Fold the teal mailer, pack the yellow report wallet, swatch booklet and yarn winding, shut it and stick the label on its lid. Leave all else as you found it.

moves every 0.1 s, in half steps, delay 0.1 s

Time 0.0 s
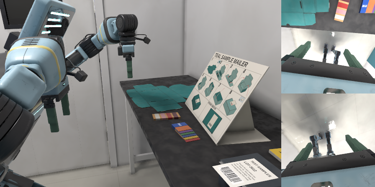C517 R438563402499600500507500400110e442530328 L486548488500600500507500400110e435519539

hold
R500496500e507506504 L500496500e504504501
R498486499e520516512 L498484499e512510501
R500474500e526516518 L498472499e517508498
R500462500e523506521 L499460502e514496495
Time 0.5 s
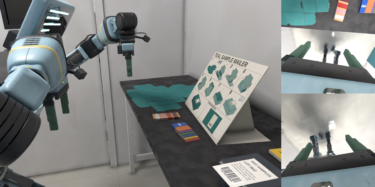C517 R437561402499600500507501400110e444531329 L486545488500600500507500400110e436519539

R498450499e521496522 L499450502e511486491
R498442501501500498500e520488526 L498442499501500498500e506470487
R500450500e513482520 L501450498e498460491
R500456500e505474512 L500456500e494456492
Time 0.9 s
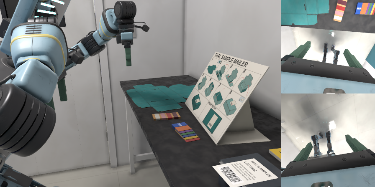C517 R437549402500600501507501400110e449530335 L486533488501600500507500400110e438514537

R500462500e498470506 L500462500e495460495
R500460500e495464503 L500460500e495460495
R502460501e494460500 L500460500e495458495
R500460500e494458500 L500460500e495460495
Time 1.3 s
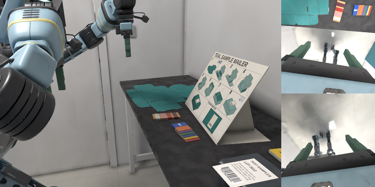C517 R437541402500600501507501400110e448524335 L486525488501600500507500400110e437507536

R500462500e492458498 L500460500e495460495
R500462500e492460498 L500462500e495462495
R500464500e494464498 L500466500e497464497
R500460500e494462500 L500462500e497460495
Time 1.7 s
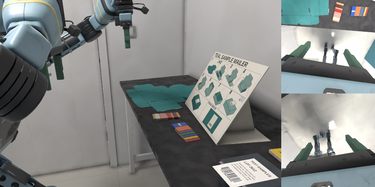C517 R437532402500600501507501400110e446514335 L486516488501600500507500400110e436497535

R502462501e494460498 L502462501e495458495
R502470501e493464496 L502472501499500502500e497464497
R500484500499500502500e495478496 L502486501e498478499
R502496501 L502498501
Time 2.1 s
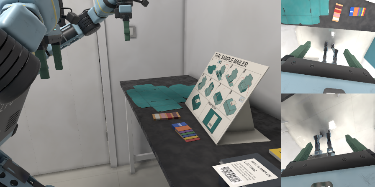C517 R438525402500600501507501400110e445507335 L486509488500600500507500400110e435490534

L502504501
hold
hold
hold
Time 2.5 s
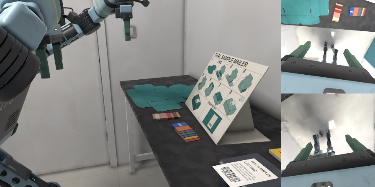C517 R438525402499600500507500400110e445507334 L487510488500600500507500400110e435489534

hold
B502504502
B505509504
B509514507
B511518510
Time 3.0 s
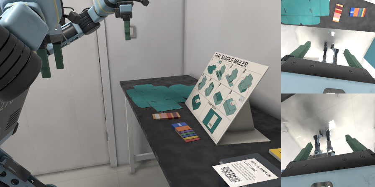C517 R439525404499600501507501400110e446507337 L487509490500600500507500400110e435489536

B514522512
R500500500 B516526513
B518530515
B519533517
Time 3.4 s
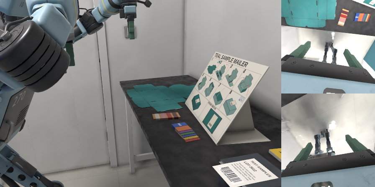C517 R445525417499600501511501401110e455507350 L490510504500600500511500401110e437489549

B521535518
B522536519
B522537520
B522537520
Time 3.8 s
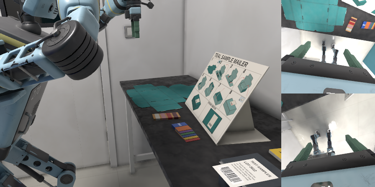C517 R455525440499600500517501401110e470507376 L495510531500600500517500401110e439489574

B522537519
B522536518
B521535518
B519532517
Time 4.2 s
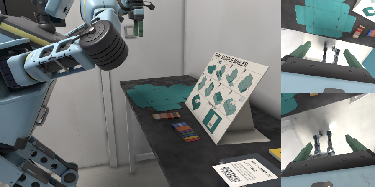C517 R462525460499600500522500402110e479507394 L497510552500600500522500402110e439489590

B517528515
B515525513
B513521511
B510516508
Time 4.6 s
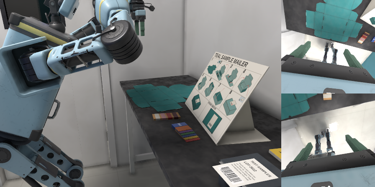C517 R467525478499600500526500404110e488507413 L498510572500600500526500404110e439489607

B507512506
B504507504
hold
hold
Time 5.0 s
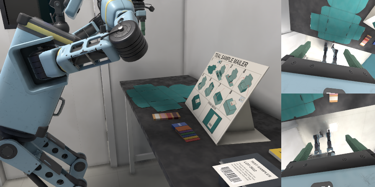C517 R470525487499600500528500404110e491507422 L499510581500600500528500404110e438489615

hold
hold
L505504504501500498500
L512510503501500496500
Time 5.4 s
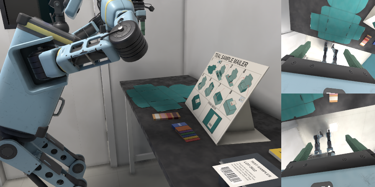C517 R470525486499600500528501404110e491507422 L499510580500600500528500404110e438489614

L515516504504502495500
L521520506504502493500
L529526508505502489500
L535532508506504487500
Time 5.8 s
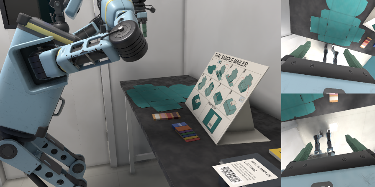C517 R470525486499600500528501404110e491507422 L502513582504600502527501404110e439491615

L539536509508506486500
L544540512511508482500
L548544513512508480500
L554548515512510478500
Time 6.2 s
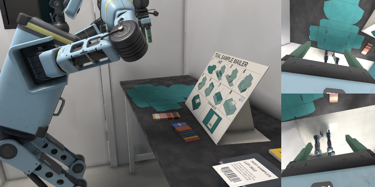C517 R470525486499600500528501404110e491507422 L510520584515599508523504403110e440494616

L556548514515514477500
L559550512517518476500
L560550508520522472500
L562548507521526470500
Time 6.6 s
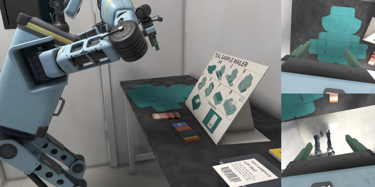C517 R470525486499600500528501404110e491507422 L522531587532593516515512402110e442501617

L565546504523532469500e505546512
L570534501524538467500
L572518501524544467500
L572500503528548466500
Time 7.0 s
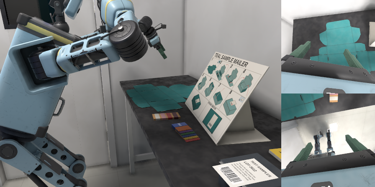C517 R470525486499600500528501404110e491507422 L537541587556580520495527404110e443509619

L571488505532550465500e497536512
L567484504537550465500e494540513
L561480504542550462500e494536513
L551476502549550459500e492538514
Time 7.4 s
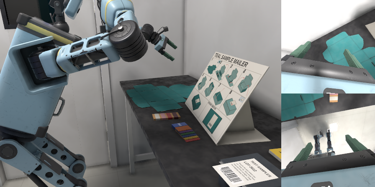C517 R470525486499600500528501404110e491507422 L552540588580559511472552420110e442516621

L544476498553550459500e490540514
L535478495559548458500e490538512
L525476490564546456500e490536512
L519470484569544453500e493530509
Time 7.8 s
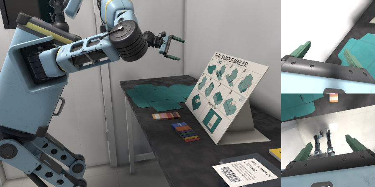C517 R470525486499600500528501404110e491507422 L562534587596528494471590466110e440526625

L513458477578540449500e497522503
L507446469586538445500e498514499
L496454462590538446500e502506499
L488466455594538447500
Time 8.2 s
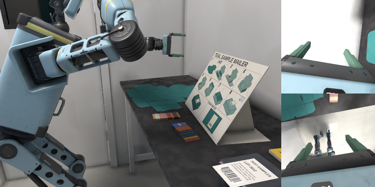C517 R470525486499600500528501404110e491507422 L564527582597504475502598521110e440528625

L482484453594536447500
L474504451593536449500
L469526456592538451500
L465540463594540453500
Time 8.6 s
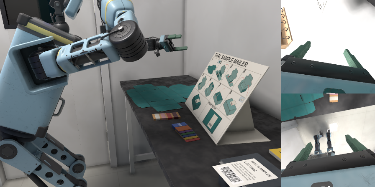C517 R470525486499600500528501404110e491507422 L560523572585495447547553570110e440529624

L462558471593540457500
L462566479590542459500
L463570492590544461500
L467568505589544462500
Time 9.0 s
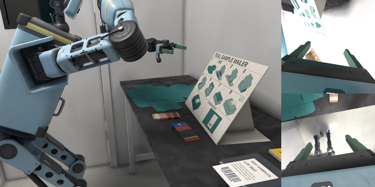C517 R470525486499600500528500404110e491507422 L552535566566514426575482563110e441529624

L467568520586544466500e511488491
L468568533583544471500e508490492
L469566545579546478500e511486489
L470560556573544485500e509484490
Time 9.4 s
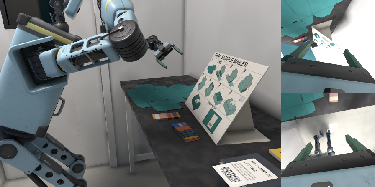C517 R470525486499600500528501404110e491507422 L545550570548548427577436508110e442527622

L470554564567544490500e505486491
L469548568562542494500e507486491
L470538571559540498500e507488491
L470530573553536502500e508488492
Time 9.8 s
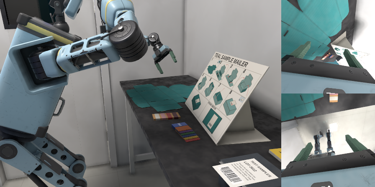C517 R470525486499600500528500404110e491507422 L538562583532578446563440451110e444524620

L470522571548534507500e507488490
L471516569543530510500e507490490
L472510565537526510500e506490493
L471506558532524511500e505490495
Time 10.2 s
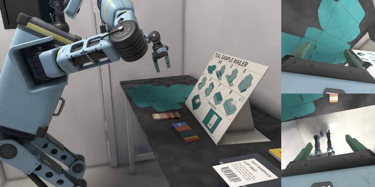C517 R470525486499600500528500404110e491507422 L532567599518594471548466419110e445521619

L473502553528522512500e504492495
L477498546524518511500e501494496
L481496538520514510500e501496496
L483496531516510509500
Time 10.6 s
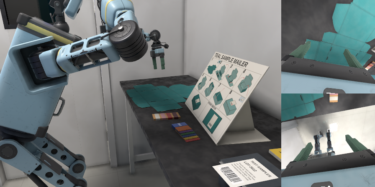C517 R470525486499600500528501404110e491507422 L526567611507599490535488407110e445520618

L487496523512508508500
L491498518509506507500
L495498511505504504500
hold
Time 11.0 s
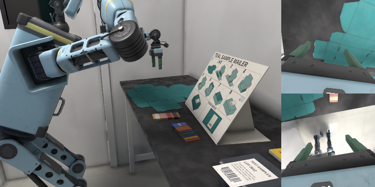C517 R470525486499600500528501404110e491507422 L523566617501600499529499404110e446519617

hold
hold
R545522519500500500470e495494488
R589544539e492484485
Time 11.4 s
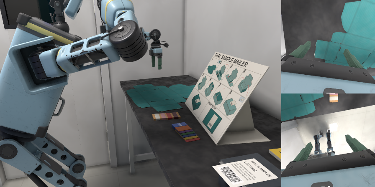C517 R470526487499600500529501404110e491507422 L523566617500600500528500404110e446518617

R609554547e493478496
R610554545e495470511
R610554545e507494527
R610552545e516514540
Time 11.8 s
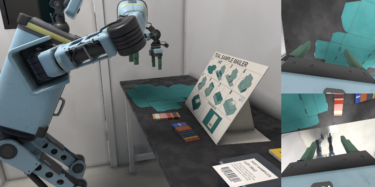C517 R493537496499600500528500404080e490502421 L523566617500600500528500404110e446519617

R609556547501500498500
R609554547
R608554546
R608554546
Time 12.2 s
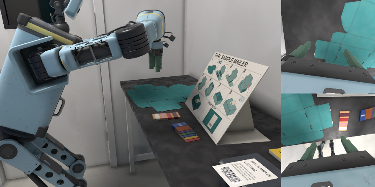C517 R517549506499600500528500404080e494507432 L523566617500600500528500404110e446519617

R606552546
R602552545
R589544539
R576538533
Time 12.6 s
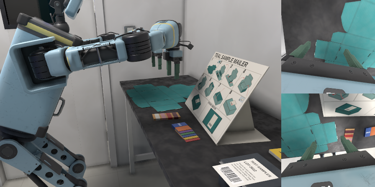C517 R539560515499600500528500404080e497513449 L523566617500600500528500404110e446518617

R563532528
R542522520
R522512512
R509504505
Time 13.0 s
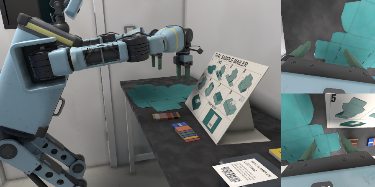C517 R550566520499600500528500404080e495517467 L523566617500600500528500404110e446519617

hold
hold
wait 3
R499500502
hold
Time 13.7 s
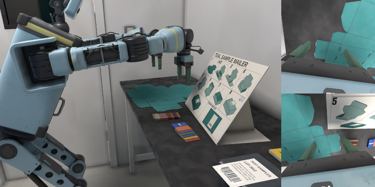C517 R551566521500600500528500404080e494517468 L523566617500600500528500404110e446519617

R499500502
hold
hold
R499520510500500500460 L503520490500500500460
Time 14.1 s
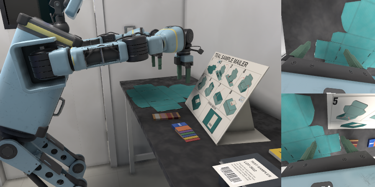C517 R551566521500600500528500404080e494517469 L523566617500600500528500404110e446519617

R497540520500500500460 L507542483500500500460
R496552524500500500460 L510554480500500500460
R498550522500500500460 L510550480500500500460
R498550522500500500460 L508550479500502500460
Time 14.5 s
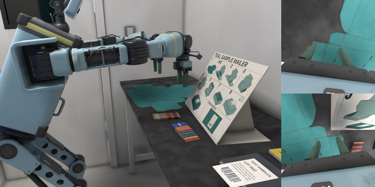C517 R550574525500600500528500404044e494521472 L524575614500600500528500404070e447522616

R496548524498500499461 L508548479500500500460
R496548524 L507550481500500500460
R496548524 L507550481500500500460
R497548520 L507548481500500500463
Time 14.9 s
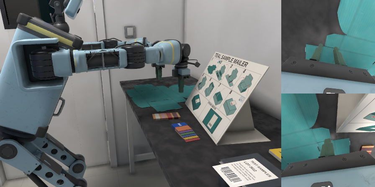C517 R549585530500600499528499404000e491526479 L526586609500600500528500404030e449527614

R498544516 L506544485
R499536510 L504536493
R498530506 L501530496
R501528502500502500500e483512524 L501526498
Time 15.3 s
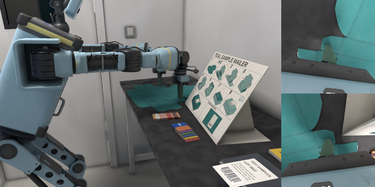C517 R549594533500600500528500404000e487531487 L527594607500600500528500404000e450532611

R500526500e478514535 L500524500
R502512499e480508528 L499516502
R502510501
R502510501500500500500
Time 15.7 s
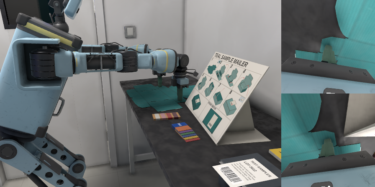C517 R548597533500600500527500404000e483533493 L527596606500600500528500404000e450534610

hold
hold
R499510502e523502463 L494516500
R492510500 L485514500
R484508500 L481514501
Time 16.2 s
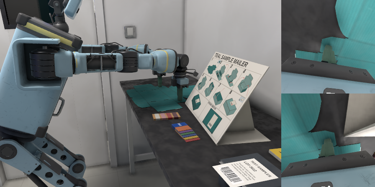C517 R548597533501600500527499404000e485533490 L527596606501600500528500404000e450534610

R477508500 L477512500
R473508501 L471510500
R468508502 L466510501
R467506499 L466508501
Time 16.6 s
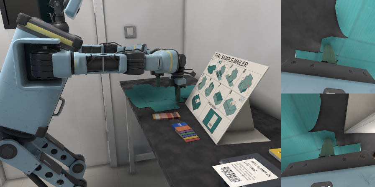C517 R545597533501600500527500404000e491533477 L523596606501600500528500404000e446534616

R467506499 L466506501
R480506499 L479506500
R492502498 L491502504
R500490492 L495490509
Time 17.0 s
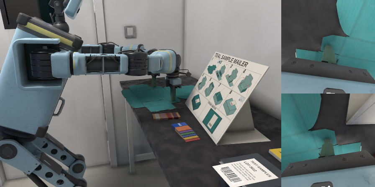C517 R539597533501600500527500404000e494532471 L517596606500600500528500404000e442534622

R505478483 L495480519
R512478466 L491480533
R515492452 L485492546
R515504454 L487502546
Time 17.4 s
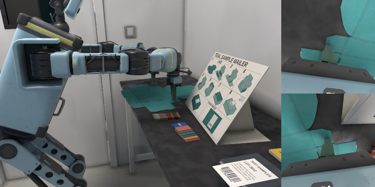C517 R540594529500600500527500404000e495530466 L516594610500600500528500404000e440532624

R510512465 L490512537
R505520481 L495522519
R502524492 L498526508
R500518500 L499518502
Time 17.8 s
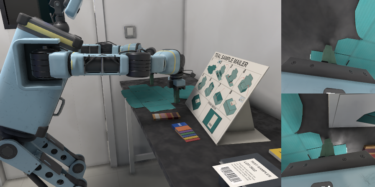C517 R542596521500600500527500404000e496532460 L513596618500600500528500404000e437533627

L500506500
R500506500
hold
R501506502 L502506499
R503504511 L510504488
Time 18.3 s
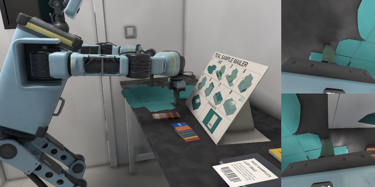C517 R542597521500600500527500404000e496532460 L513597618500600500528500404000e437534627

R503504519 L517504476500502500500
R500504523 L518504474
R496502522 L510504480
R491502525 L499502496
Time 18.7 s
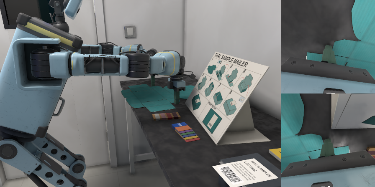C517 R542597523500600499527499404000e496532463 L516597615499600501527501404000e440534624

R490500522 L492500508
R490492520 L493492509
R494482513 L499482502
R495470509 L502470492
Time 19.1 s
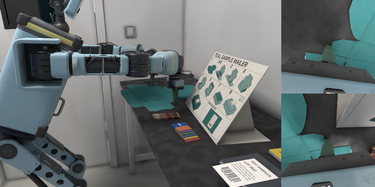C517 R541597527500600499527499404000e495532466 L514597616499600501527501404000e439534625

R495464509 L504462487
R493458517 L505460481
R494460523 L506462477
R495476517 L505478483
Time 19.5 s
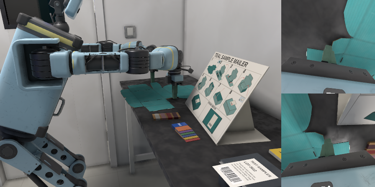C517 R541590528500600499527499404000e495529466 L515590614499600501527501404000e439530625

L502492492
hold
hold
R504520485506500502500 L495522517496500499500
